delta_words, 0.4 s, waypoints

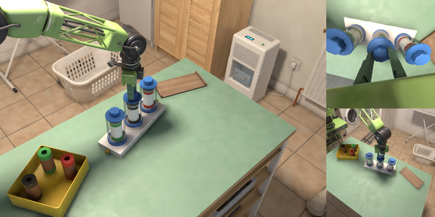R -95 871 975, 0 100 0, 14 0 99, 37. Base. Camera 1054, 2 69 72, 100 -3 0

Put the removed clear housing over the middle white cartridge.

R right 1 down 1 away 1 cw 37 close 10 B500499500
